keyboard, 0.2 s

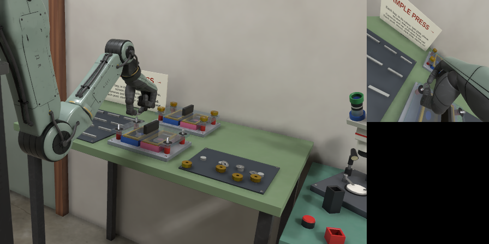R -126 362 1153, 1 100 1, 52 -1 85, 7, tips 23 37 129, 24 72 131, 8 53 78, -14 51 69. Camera 431, 3 31 95, 100 -8 0

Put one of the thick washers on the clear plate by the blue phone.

> a2 f4 w1 x7
